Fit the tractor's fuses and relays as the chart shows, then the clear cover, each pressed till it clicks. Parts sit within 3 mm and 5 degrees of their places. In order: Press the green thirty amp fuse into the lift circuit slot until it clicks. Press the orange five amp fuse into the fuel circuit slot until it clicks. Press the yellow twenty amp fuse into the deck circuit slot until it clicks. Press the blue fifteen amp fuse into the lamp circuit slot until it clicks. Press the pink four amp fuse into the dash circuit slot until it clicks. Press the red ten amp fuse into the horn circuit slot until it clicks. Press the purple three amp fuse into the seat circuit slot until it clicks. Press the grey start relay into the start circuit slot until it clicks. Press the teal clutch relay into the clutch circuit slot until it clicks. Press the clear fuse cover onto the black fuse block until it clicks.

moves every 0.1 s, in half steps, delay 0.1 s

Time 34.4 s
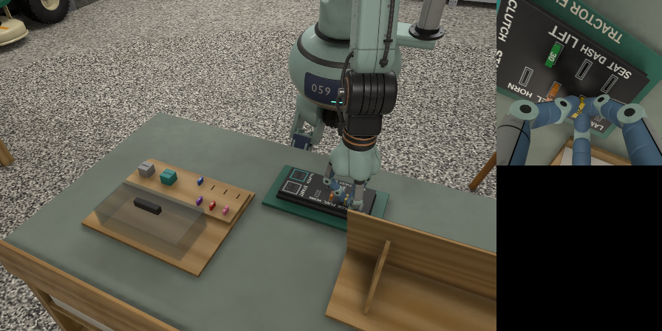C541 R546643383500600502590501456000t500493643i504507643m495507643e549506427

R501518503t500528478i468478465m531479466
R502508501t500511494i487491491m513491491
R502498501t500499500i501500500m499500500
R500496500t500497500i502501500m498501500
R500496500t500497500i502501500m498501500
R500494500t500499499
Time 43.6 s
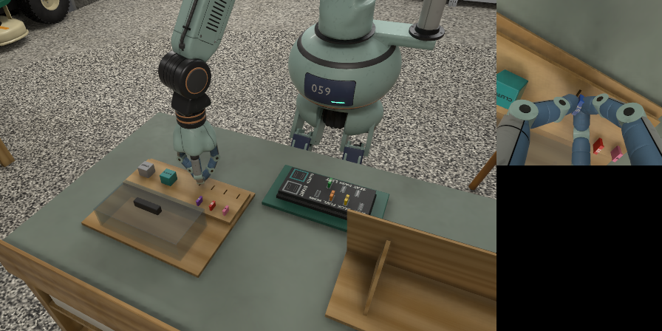C541 R468643405500600500589500454000t500491644i505505644m495506644e507513442

R527466492
R548468483
R568476478
R583482474
R590490471
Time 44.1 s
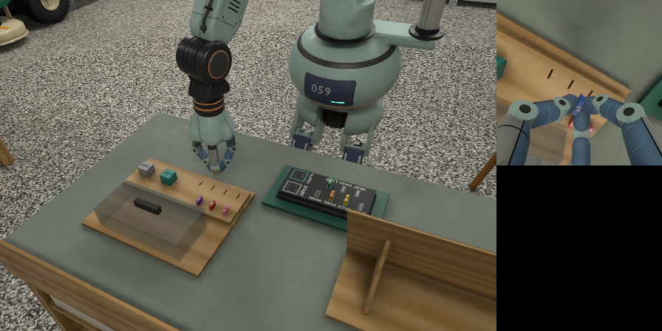C541 R480635401500600500589500454000t500491644i505505644m495506644e515505443

R596496468502500501500
R600498468
R602500469
R600500468
R598500467
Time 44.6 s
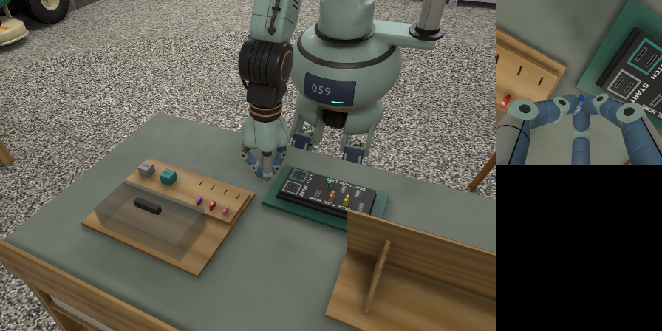C541 R506634393499600501589502454000t500491644i505505644m495506644e528500438

R600500468
R602500469501498498500
R600500468
R597502469
R592506471
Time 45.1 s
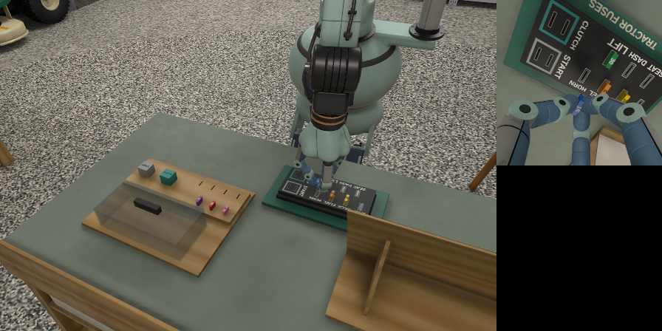C541 R533634385499600501589502455000t500491644i505505644m495506644e542499433

R580510475
R565512480
R550514484
R532516490
R516514494
